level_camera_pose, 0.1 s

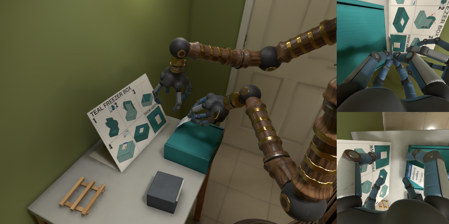R 39 637 989, -7 98 19, 32 21 -92, 100, tips 0 -60 179, 60 0 178, 0 59 179, -60 0 179. L 137 664 892, -69 64 34, -72 -55 -44, 3, tips 0 11 179, 11 -1 179, 0 -12 179, -12 -1 179. Base. Camera 1671, 2 59 81, 100 -4 0
R510659497493598519532521408100t500500500i500500500m500500500r500500500 L534666473431564534428445456003t500500500i500500500m500500500r500500500 B500500500

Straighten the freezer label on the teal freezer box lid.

R510659497493598519532521408099t500499500i500499501 L541667471432564535427446458000t499493496i491500495m500509495r507499497
